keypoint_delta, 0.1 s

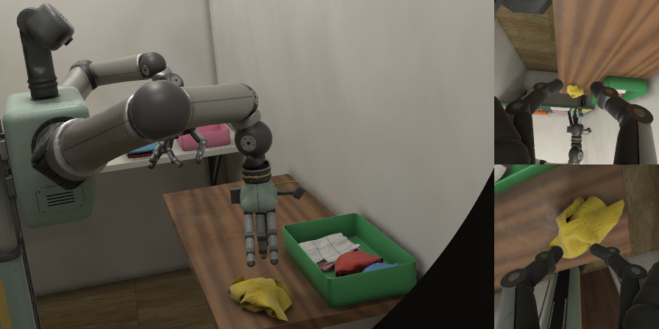R -18 559 1322, 0 100 -1, -3 -1 -100, 34, tips 0 -27 145, 23 103 129, 0 25 147, -23 101 131. L -210 491 1815, 17 82 -55, 95 0 30, 34, tips 0 27 145, 23 -102 129, 0 -25 147, -23 -102 129. Base. Camera 686, -3 27 96, 100 9 0

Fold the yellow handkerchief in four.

R482509506501498515497500489t500493500i500500501m500507500r500502498 L500500500505500502496500499t500499500i500499499m500500500r500500501 B500500500
